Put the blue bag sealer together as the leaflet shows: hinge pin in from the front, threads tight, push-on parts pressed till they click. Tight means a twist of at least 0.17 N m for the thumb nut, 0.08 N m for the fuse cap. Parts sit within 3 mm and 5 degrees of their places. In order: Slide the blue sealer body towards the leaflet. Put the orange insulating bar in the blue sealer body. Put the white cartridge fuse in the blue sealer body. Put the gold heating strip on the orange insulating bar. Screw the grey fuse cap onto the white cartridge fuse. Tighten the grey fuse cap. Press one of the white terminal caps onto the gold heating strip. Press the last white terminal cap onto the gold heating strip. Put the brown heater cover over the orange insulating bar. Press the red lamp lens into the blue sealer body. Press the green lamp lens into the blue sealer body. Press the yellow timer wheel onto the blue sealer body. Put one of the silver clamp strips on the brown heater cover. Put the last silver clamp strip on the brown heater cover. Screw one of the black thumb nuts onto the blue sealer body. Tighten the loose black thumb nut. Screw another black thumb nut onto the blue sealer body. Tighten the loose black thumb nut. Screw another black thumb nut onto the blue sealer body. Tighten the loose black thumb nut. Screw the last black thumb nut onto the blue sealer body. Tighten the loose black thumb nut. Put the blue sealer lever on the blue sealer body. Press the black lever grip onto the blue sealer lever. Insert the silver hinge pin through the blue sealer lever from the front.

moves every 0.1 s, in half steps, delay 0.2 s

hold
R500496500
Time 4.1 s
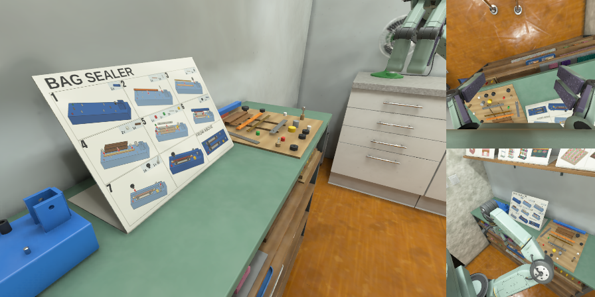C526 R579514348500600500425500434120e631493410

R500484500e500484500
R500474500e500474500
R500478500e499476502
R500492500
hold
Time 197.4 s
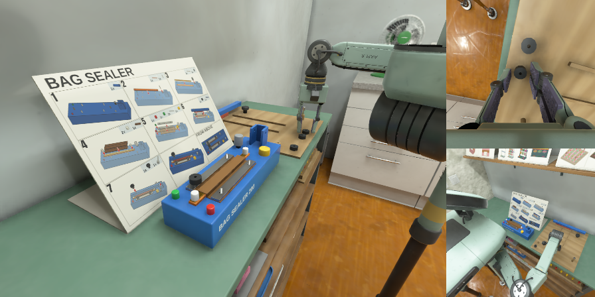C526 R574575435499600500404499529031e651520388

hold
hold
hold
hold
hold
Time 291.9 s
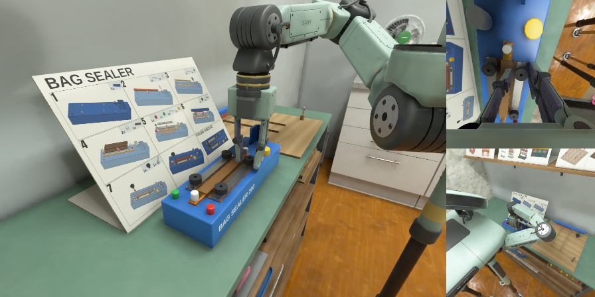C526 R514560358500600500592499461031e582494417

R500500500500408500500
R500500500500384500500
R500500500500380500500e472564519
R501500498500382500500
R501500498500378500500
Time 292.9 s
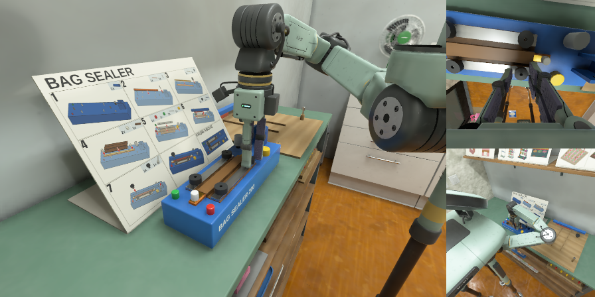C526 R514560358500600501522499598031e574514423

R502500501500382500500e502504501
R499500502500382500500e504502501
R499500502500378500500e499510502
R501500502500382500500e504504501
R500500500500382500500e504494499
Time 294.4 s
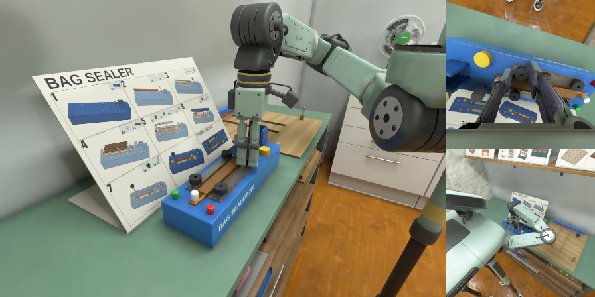C526 R514559358500600499490499401031e574515423

hold
R499500502502500501500
hold
R499500502500508500492
R501500502500550500500
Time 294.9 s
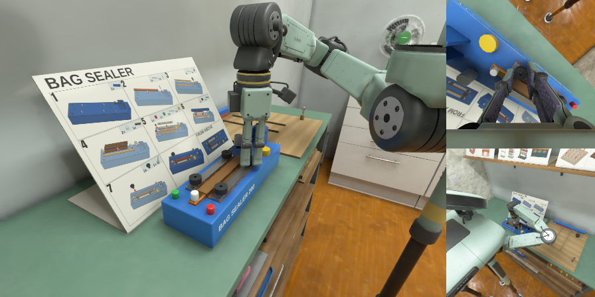C526 R514560358500600499512499401023e574516424

R501500502500594500500
R501500502502618501500
R502500501502620501500e530430481
R502500501500622500500
R502500501500620500500e516460486
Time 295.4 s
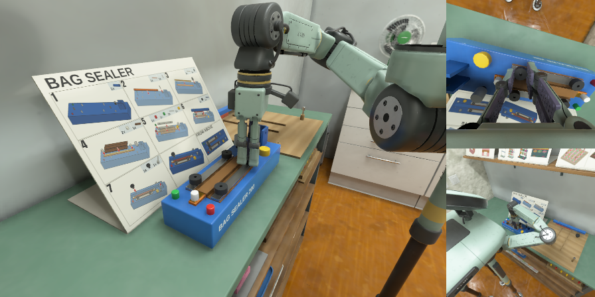C526 R514560358500600499449499414022e579505421

R502500501501620498500e504486495
R502500501501622498500e502492499
R502500501500620500500e499498498
R502500501500622500500e498504501
R502500499500620500500e498498499
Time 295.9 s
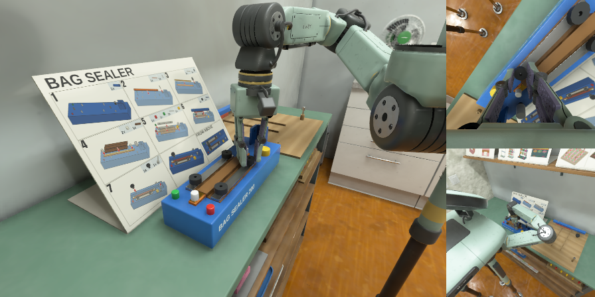C526 R514560358499600500400499506022e581500419

R501500498500622500500e496496499
R501500498500622500500e496502501
R501502498500620500500e496500501
R501502498498622499500e498498499
R501502498498620499500e496504501
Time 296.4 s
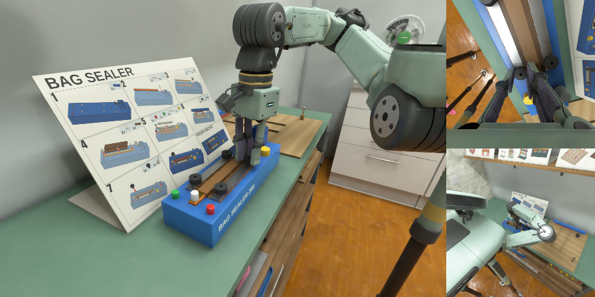C526 R514560358499600501459499591022e580500419

R501502498500620500500e495506503
R499502498500620500504e498500501
R499502498498618499500e496504501
R498502499498620499500e501496498
R498502499500618500500e502494499
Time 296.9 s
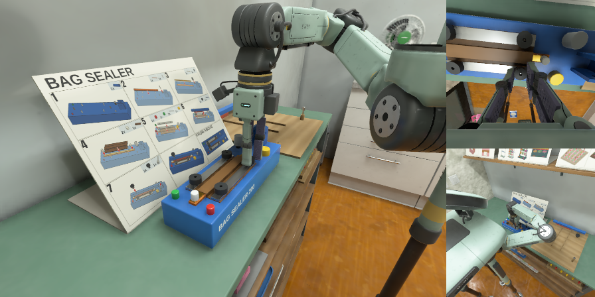C526 R514560358500600501563499578022e580500419

R498502499500612500500e497508503
R498502499500572500500e494516507
R498502499500530500500
hold
hold
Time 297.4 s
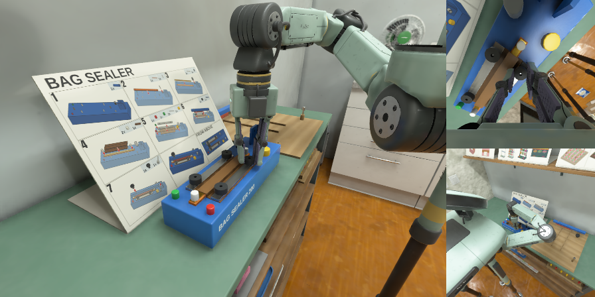C526 R514560358501600500600499504022e579501420

R498502499500548500500
R498502499500588500500e517454482
R498502499500568500500
R498502499500528500510
R498502499500504500508
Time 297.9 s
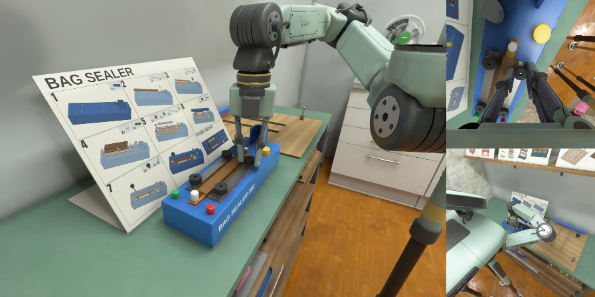C526 R514560358501600500594499465022e582494417

hold
hold
R500500500500492500500
R500500500500452500500
R500500500499408502500
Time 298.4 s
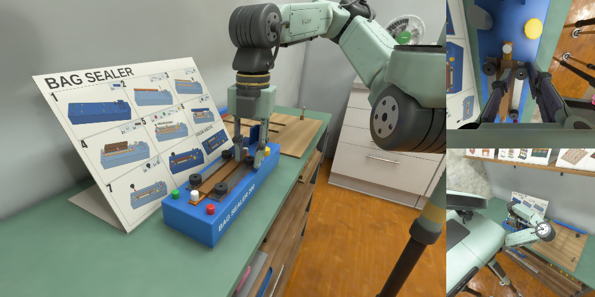C526 R514560358501600500592499461032e581494417

R501500498499384502500e475568524
R501500498500380500500
R501500498501380498500
R500500500502382501500
R502500501500380500500e490528506
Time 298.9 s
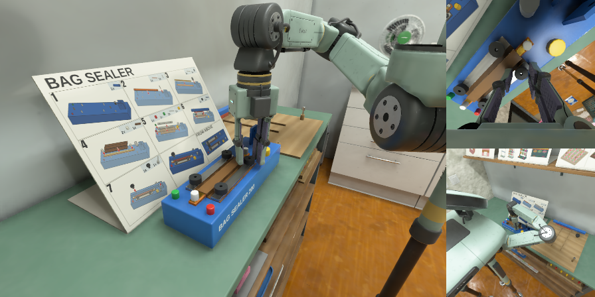C526 R514560358500600500589500546030e576509422

R502500501500382500500e502504501
R500500500500382500500e499506502
R500500500500380500500e502500501
R500500500500378500500e499506502
R502500501500378500500e504502501
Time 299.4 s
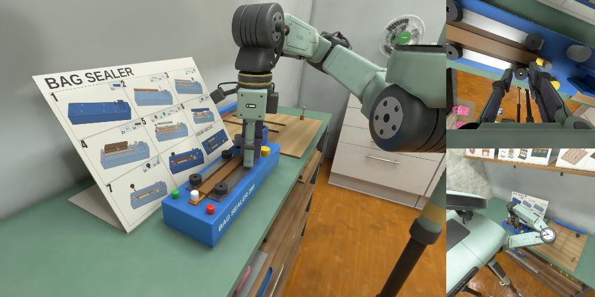C526 R514560358500600500501500600030e574514423

R502500501500380500500e506494500
R501500502500380500500e504504501
R499500502500380500500e504502501
R498502501500378500500e499506502
R500500500500382500500e500500500
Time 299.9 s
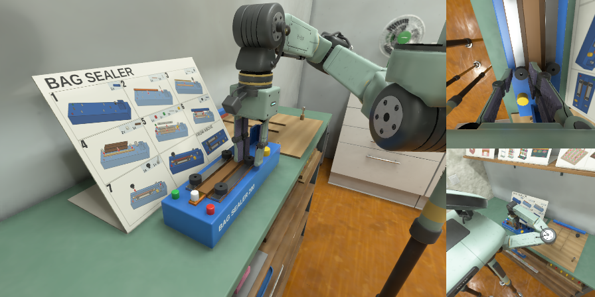C526 R514560358500600500411500546030e575514423

R500500500500378500500e502494499
R499500502500380500500e502500501
R499500502500378500500e500500500
R498500499500380500500e498502501
R498500499500382500500e498502501
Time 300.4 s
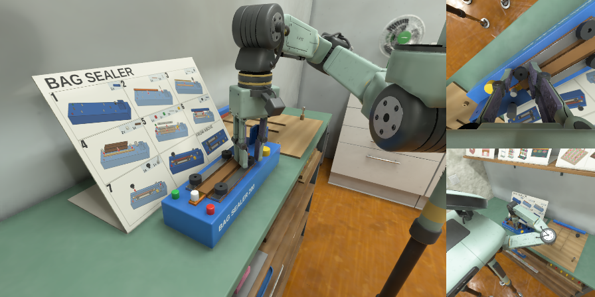C526 R514560358500600499418499442030e575514423

R498500499500380500500e499492498
R500500500500388500486e496506501
R500500500500428500500
hold
R500500500500496500500
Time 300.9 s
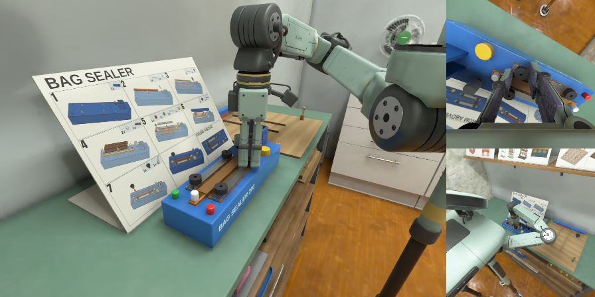C526 R514560358500600499507499400029e574516424

hold
hold
R500500500500508500493
R502500501500548500504
R502500501500592500500
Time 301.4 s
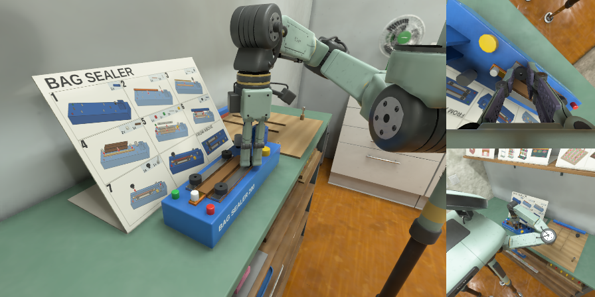C526 R514560358500600499511499401022e574516424

R502500501500616500500e531436486
R502500501500620500500
R502500501500622500500
R502500499500618500500e514466487
R502500499500620500500e502496499
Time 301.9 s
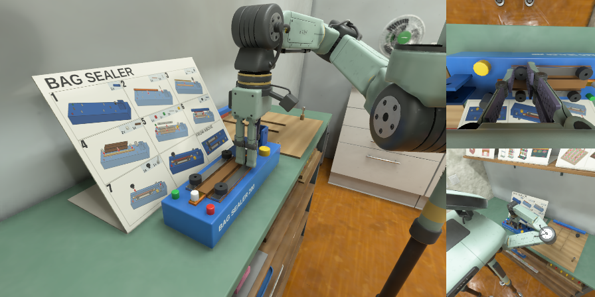C526 R514560358499600499431499428022e581501420

R501500498500620500500e501492498
R501500498498620499500e499492496
R501500498498622499500e498500499
R501500498498622499500e498500499
R501500498500622500500e496498499
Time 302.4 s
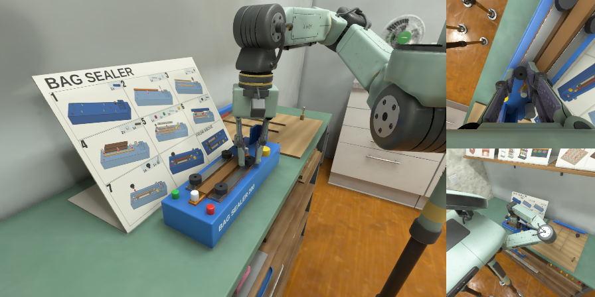C526 R514560358499600500404499527022e581499419

R499500498500618500500e493506502
R499500498500620500500e494500500
R499500498500618500500e496498501
R498500499500622500500e495504503
R498500499500622500500e495506503
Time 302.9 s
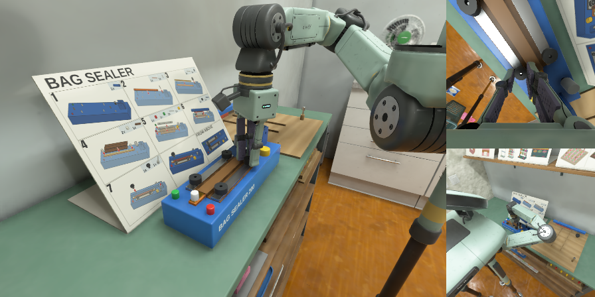C526 R514560358500600501480499598022e580499419

R498500499500622500500e498500501
R498500499500618500500e497504503
R498500499500618500500e496508505
R498500501500622500500e502496499
R498500501499620502500e504498499
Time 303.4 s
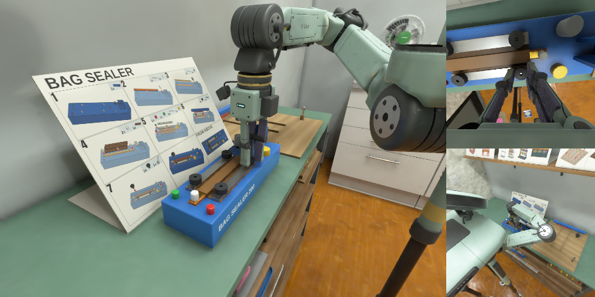C526 R514560358501600501578499563022e579500420

R498500501500622500500e508484494
R499500502500612500500
R499500502500572500500
R499500502500526500510
R500500500502504501508
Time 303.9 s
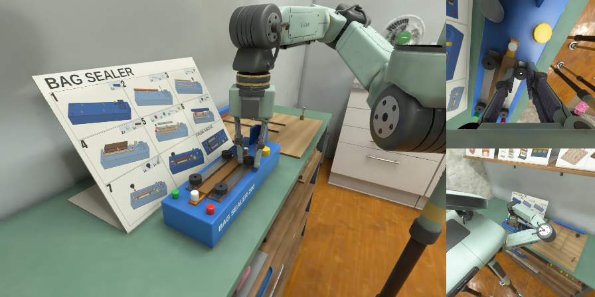C526 R514560358501600500594499465022e582494417

R500500500
hold
R500500500500492500500
R500500500498452499500e489534516
R501500498500408500500
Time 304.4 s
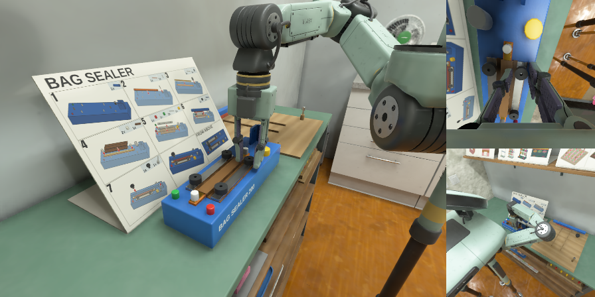C526 R514560358501600500592500461030e582494417

R501502498500386500500
R501502498500378500500e473568522
R500500500500380500500
R500500500500380500500
R502500501500378500500e488528505
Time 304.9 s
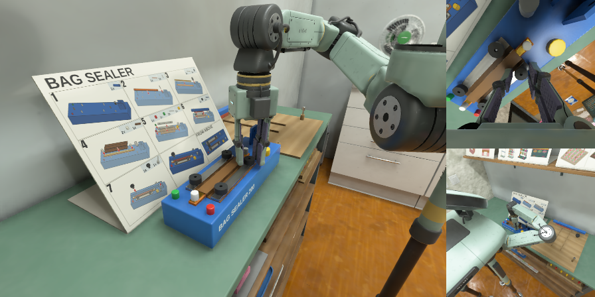C526 R514560358500600500589500546030e576510422

R502500499502378501500e498500499
R502500501502380501500e500500500
R500500500500378500500e502496499
R499500502500380500500e501510502
R502500501500380500500e502504501
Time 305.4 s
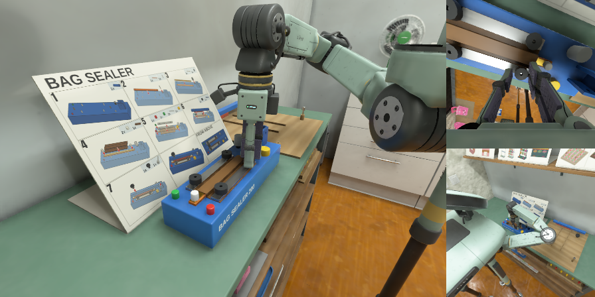C526 R514560358500600501500499600030e575513423

R502500501500382500500e501502498
R500500500500380500500e500504500
R499500502500378500500e502504501
R499500502500380500500e502498499
R499500502500382500500e504496499
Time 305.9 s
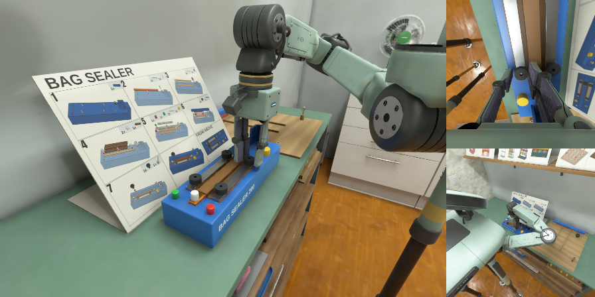C526 R514560358499600500411499546030e575515423

R500500500500382500500e501496498
R500500500500378500500e498506501
R500500500500388500500e501494498
R498500501500428500500e504490499
R499500502500474500500
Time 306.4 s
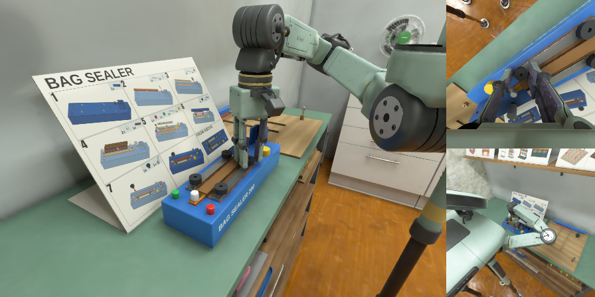C526 R514560358500600499418499443030e575514423

hold
hold
R500500500500452500500e496502499
R498500499500404500500e494504500
R498500499500384500500e498500501
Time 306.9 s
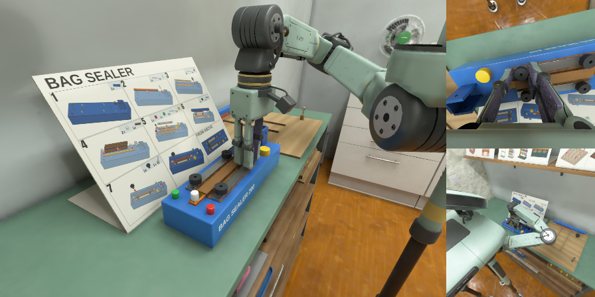C526 R514560358500600499434499425030e576514423

R500500500500390500486e494506500
R500500500502428501500
hold
R500500500500494500500
R500500500
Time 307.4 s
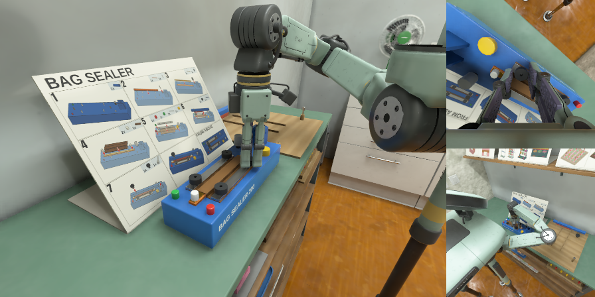C526 R514560358500600500512500401024e574516423

hold
R500500500500510500492
R500500500500550500500
R502500501500592500500e525450490
R502500501500614500500
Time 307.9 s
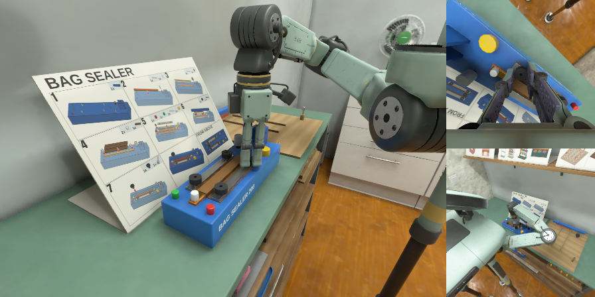C526 R514560358500600499506499400022e575514423

R502500501500618500500
R502500501500620500500
R500500500500620500500e514464487
R501500498500620500500e502494499
R501500498500622500500e498500499
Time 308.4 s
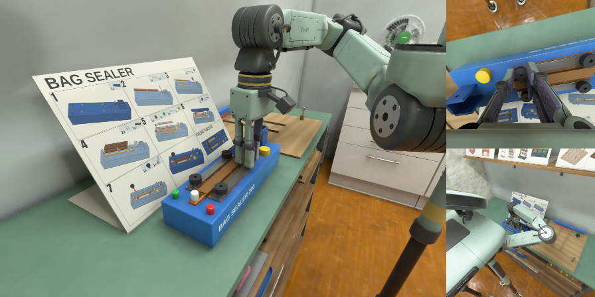C526 R514560358499600499418499443022e581500419

R501500498500620500500e500498500
R501500498500620500500e498504501
R501500498500620500500e495506503
R501500498500622500504e498496499
R499500498500620500500e495502503
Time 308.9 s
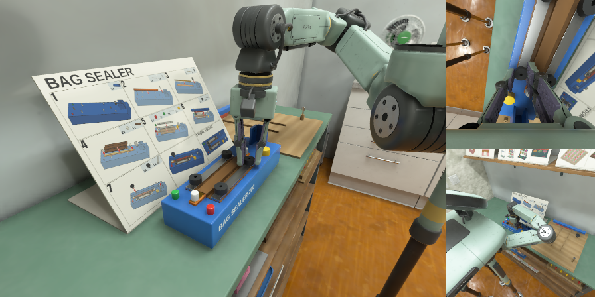C526 R514560358499600500412499548022e581500419

R499500498500620500500e493508504
R498500499500620500500e498496499
R498500499500620500500e502494501
R500500500500622500500e500498500
R500500500500620500500e501496498
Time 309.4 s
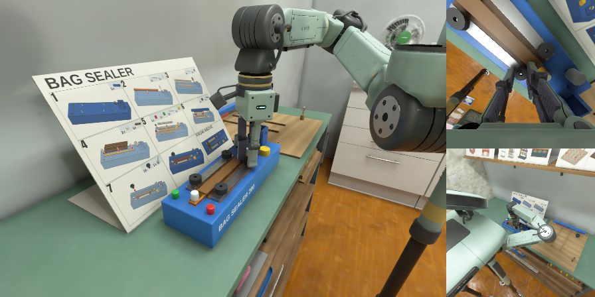C526 R514560358500600501501499600022e580500419

R501500498500620500500e498502501
R501500498500624500500e495508503
R499500498500624500500e500496500
R498500499500622500500e501494498
R500500500500620500500e506482493
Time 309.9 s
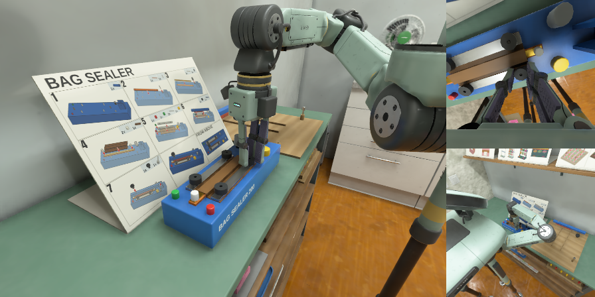C526 R514560358500600501589500545023e579500419

R498500499500614500500
R498500499500572500500
R500500500499528502510
R500500500498506499508
hold
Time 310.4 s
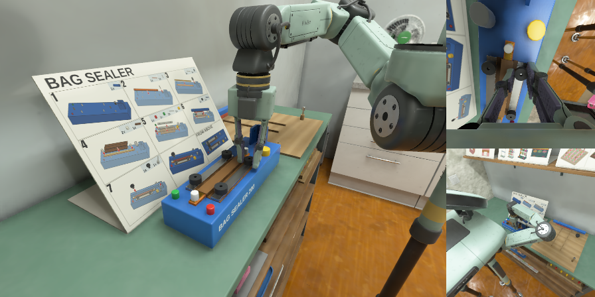C526 R514560358500600500592500462023e582494417

R500500500500500500500
R500500500500492500500
R500500500500452500500
R500500500500408500500e479558523
R501500498500386500500
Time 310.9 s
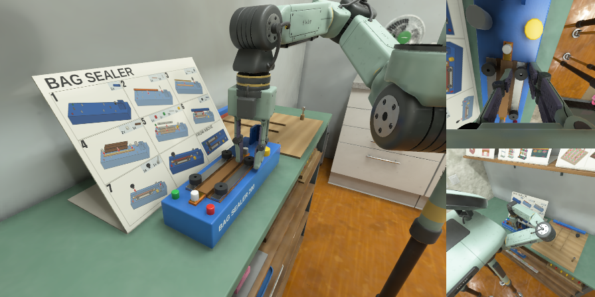C526 R514560358501600500594499466031e581496418

R501500498500378500500
R501502498500382500500
R500502500500380500500
R500500500500380500500e488530507
R500500500500382500500e495512503
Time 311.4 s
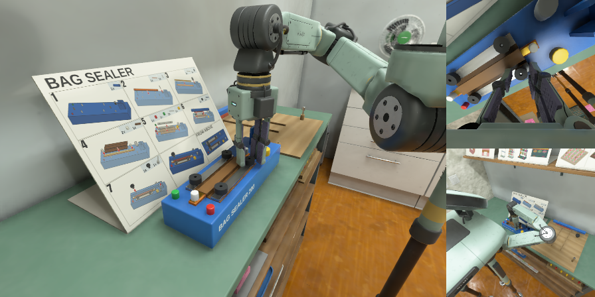C526 R514561358500600500577500564031e575512423

R502500501502382501500e499506502
R502500501500378500500e504502501
R500500500500380500500e503506503
R500500500500380500500e504500501
R500500500500382500500e506494500
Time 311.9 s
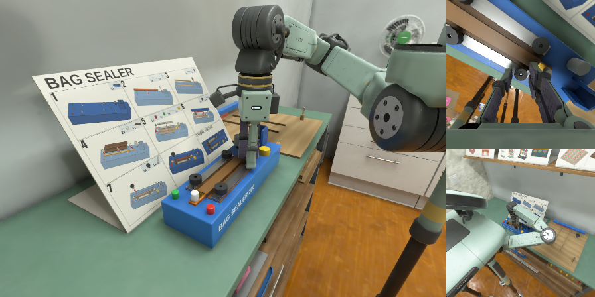C526 R514561358500600501478499598031e574515423

R502500501500382500500e506498500
R502500501500380500500e506498500
R499500502500382500500e499508502
R499500502500378500500e502502501
R499500502500378500500e499508502
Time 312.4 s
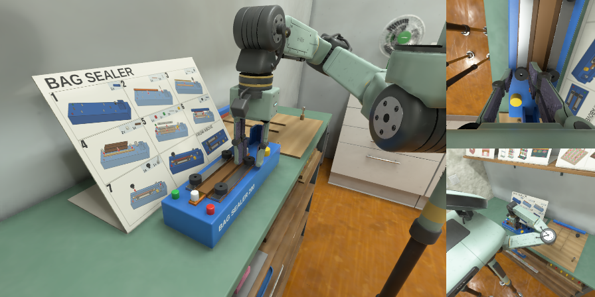C526 R514561358499600500404499527031e575515423

R500500500500380500500e498502499
R498500499500380500500e498498499
R498500499500382500500e498498499
R498500501500380500500e499492498
R498500501500378500500e498496499
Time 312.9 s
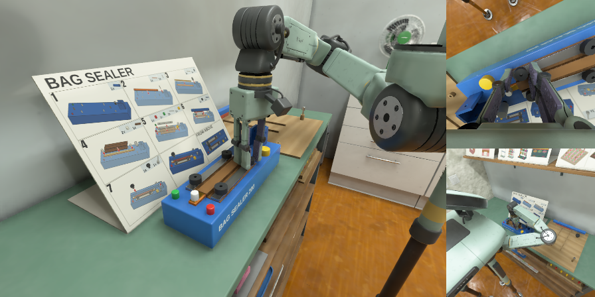C526 R514561358500600499432499427031e575515423

R500500500500388500469e498498499
R500500500500430500500
R500500500
R500500500502496501500
hold
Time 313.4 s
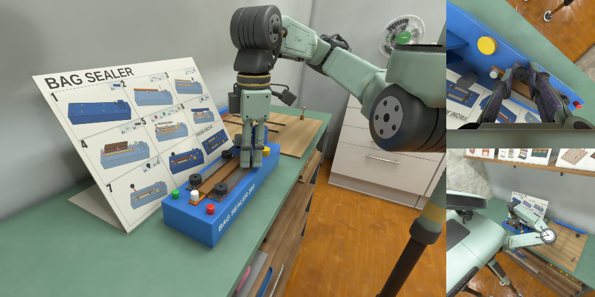C526 R514561358501600499512499401023e574515423

hold
R499500502500508500500
R499500502500548500500
R499500502500594500500e525450490
R499500502500620500500
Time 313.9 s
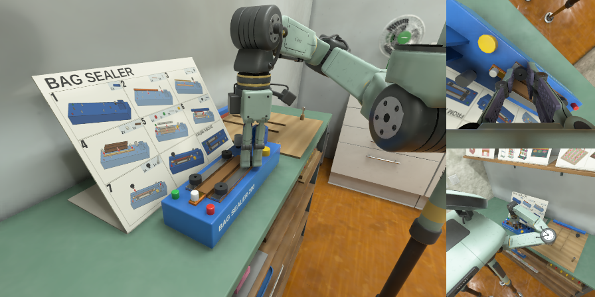C526 R514561358500600499507499400022e575513423

R499500502500624500500
R502500501500626500500e524446482
R500500500500624500500e514466487
R499500502500626500500e505492497
R501500502500622500500e499506502
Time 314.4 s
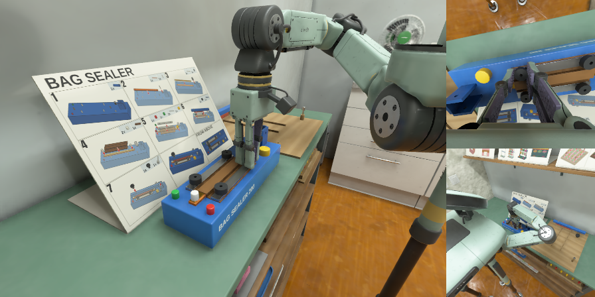C526 R514561358500600499417499444023e581500419

R501500498500622500500e498498499
R500500500500624500500e499498498
R500500500500624500500e499496498
R500500500500622500500e499492496
R500500500500620500500e496500499
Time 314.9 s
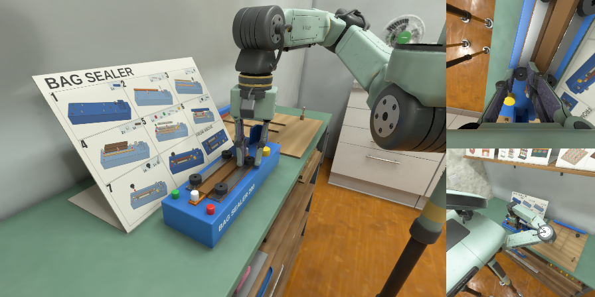C526 R514561358499600500413499549022e581500419

R500500500500620500500e494504500
R500500500500622500500e496498499
R500500500500624500500e496498499
R500500500500622500500e494504500
R501500498498622499500e496504501
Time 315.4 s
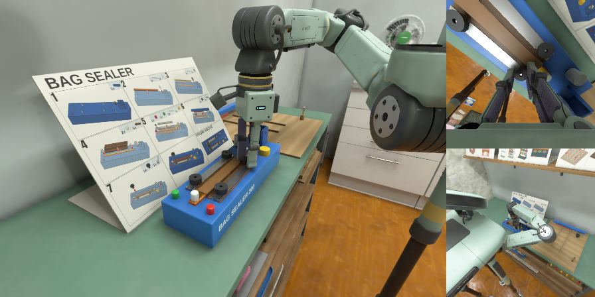C526 R514561358499600501503499600022e580500419

R501500498498622499500e498498499
R501500498498614499500e495508503
R501500498498576499500e493516504
hold
hold
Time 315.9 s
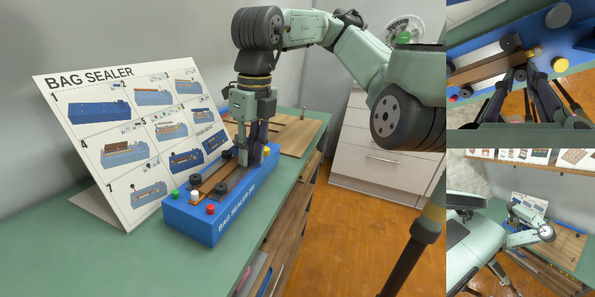C526 R514561358500600501588500548023e579501420

hold
R500500500500550500500e506482493
R498500499500592500500e504486495
R500500500501574498500
R499500498499528498500
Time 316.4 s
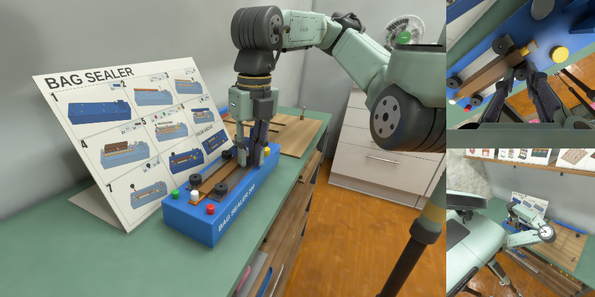C526 R514561358500600500598500522023e580500419

R499500498
hold
hold
R499500498500530500500e504490499
R499500498500554500500
